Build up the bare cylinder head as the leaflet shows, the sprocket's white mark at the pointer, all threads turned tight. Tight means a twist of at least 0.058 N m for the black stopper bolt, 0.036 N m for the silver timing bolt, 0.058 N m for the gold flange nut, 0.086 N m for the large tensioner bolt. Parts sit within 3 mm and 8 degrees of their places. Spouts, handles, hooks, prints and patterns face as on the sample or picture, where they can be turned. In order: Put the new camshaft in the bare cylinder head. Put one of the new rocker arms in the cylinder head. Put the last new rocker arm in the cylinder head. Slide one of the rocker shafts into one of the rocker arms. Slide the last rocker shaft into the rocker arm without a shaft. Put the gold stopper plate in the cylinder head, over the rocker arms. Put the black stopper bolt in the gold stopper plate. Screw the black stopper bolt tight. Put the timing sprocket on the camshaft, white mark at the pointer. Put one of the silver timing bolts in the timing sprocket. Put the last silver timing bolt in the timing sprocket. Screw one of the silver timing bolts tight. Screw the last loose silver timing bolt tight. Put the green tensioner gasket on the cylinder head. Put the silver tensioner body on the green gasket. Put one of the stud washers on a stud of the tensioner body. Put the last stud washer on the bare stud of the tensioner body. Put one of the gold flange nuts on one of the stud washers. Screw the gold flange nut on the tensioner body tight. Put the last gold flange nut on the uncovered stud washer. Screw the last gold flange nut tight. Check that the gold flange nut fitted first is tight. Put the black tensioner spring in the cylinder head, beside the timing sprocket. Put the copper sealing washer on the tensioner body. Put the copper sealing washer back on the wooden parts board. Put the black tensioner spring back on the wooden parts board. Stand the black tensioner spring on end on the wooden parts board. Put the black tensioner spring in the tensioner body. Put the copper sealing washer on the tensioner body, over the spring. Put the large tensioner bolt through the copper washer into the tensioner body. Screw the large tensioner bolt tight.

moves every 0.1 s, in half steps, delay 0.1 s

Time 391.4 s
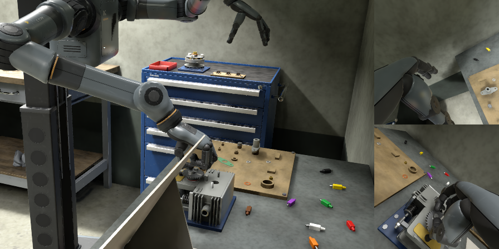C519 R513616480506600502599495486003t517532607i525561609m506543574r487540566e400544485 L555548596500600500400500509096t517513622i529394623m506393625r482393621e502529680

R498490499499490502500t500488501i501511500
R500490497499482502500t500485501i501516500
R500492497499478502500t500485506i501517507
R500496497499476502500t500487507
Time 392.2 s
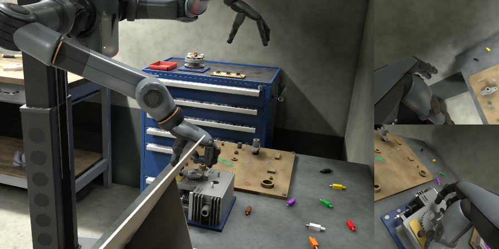C519 R513614479503600501599496511037t517509615i527583616m506543574r487540567e405532483 L555548595500600500400500509096t517513622i529394623m506393625r482393621e502529680

R498496496498476503500
R500496497499476502500
R500496497499476502500
R498498496499476502500
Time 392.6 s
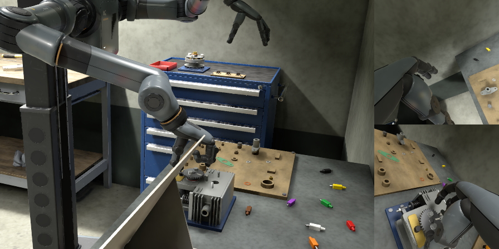C519 R512613478502600501596498529038t517509615i527583616m506543574r487540567e406535483 L555548595500600500400500509096t517513622i529394623m506393625r482393621e502529680

R498498496499476502500
R498498499499478502500
R498496499499484502500
R498498499499490502500
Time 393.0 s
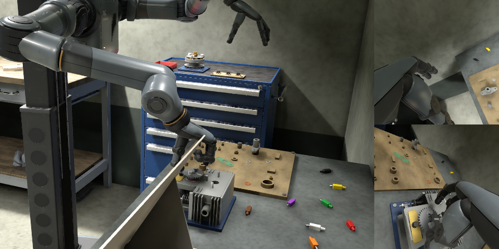C519 R512612477501600500589499545038t517509615i527583616m506543574r487540567e408540483 L555548595500600500400500509096t517513622i529394623m506393625r482393621e502529680

hold
R500500500
hold
hold
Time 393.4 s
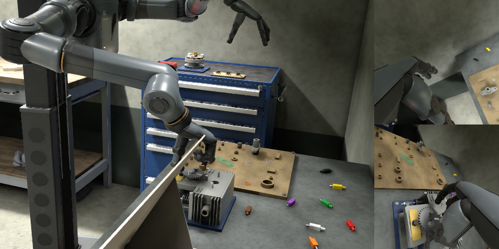C519 R512612477500600500587500549038t517509615i527583616m506543574r487540567e409541483 L555548595500600500400500509096t517513622i529394623m506393625r482393621e502529680

R500502500
R500506500
R500514500
R500522500e504508501
R500520500e504508501
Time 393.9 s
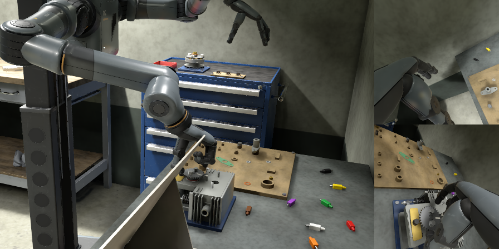C519 R512614477500600500587500549038t517509615i527583616m506543574r487540567e409542483 L555548595500600500400500509096t517513622i529394623m506393625r482393621e502529680

R501512498t500500499i500500499e502506501
R500508500t500502500i500499500e503502500
R500508500t500505500i499495500m500500499r500500499
R500508500t500505493i500495493m500500501r500500501
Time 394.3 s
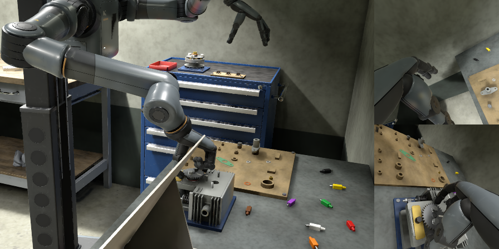C519 R512617477500600500587500549036t517510614i527583616m506543574r487540567e410543483 L555548595500600500400500509096t517513622i529394623m506393625r482393621e502529680

R500508500t500503493i500497493r500500501
R499506502t500499500i500502501
R499502502t500500504i500499504m500500499r500500499
R499500502500498500500t501504504i500496503m500500497r500500497
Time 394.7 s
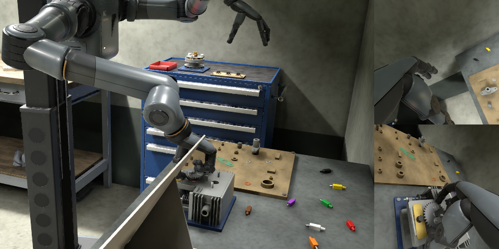C519 R512619477500600500587500549033t517513611i527581613m506543575r487540567e410544483 L555548595500600500400500509096t517513622i529394623m506393625r482393621e502529680

R500500500500494500500t501507498i500492497
R500500500500486500500m500500497r500500497
R502502501500478500500m500500497r500500497
R502500501500476500500m500500497r500500497
